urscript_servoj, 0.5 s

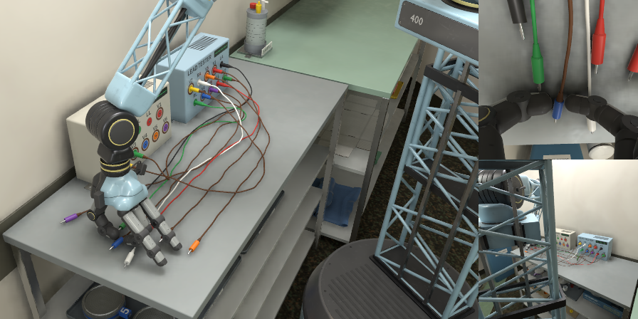R joints 29 84 32 65 -40 38 -116, 865 -129 3, 7 12 -99, -57 82 6, 14, tips 0 -20 156, 30 123 158, 0 18 160, -30 125 157. Torso joints 756. Base. Camera 1052 678 790, -42 -70 -57, -87 49 4
servoj([0.4979, 1.4667, 0.5538, 1.1373, -0.7058, 0.6669, -2.0249])
rq_move(231)
set_thumb([0.000, -0.020, 0.156])
set_index([0.030, 0.123, 0.158])
set_middle([0.000, 0.018, 0.160])
set_ring([-0.030, 0.125, 0.157])
set_torso([0.756])
set_base([0.000, 0.000, 0.0000])

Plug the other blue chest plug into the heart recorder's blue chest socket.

servoj([0.4974, 1.4710, 0.5526, 1.1375, -0.7058, 0.6632, -2.0247])
rq_move(241)
set_thumb([0.000, -0.017, 0.158])
set_index([0.030, 0.125, 0.156])
set_middle([0.000, 0.014, 0.161])
set_ring([-0.030, 0.125, 0.156])
set_base([0.000, 0.000, -0.0001])
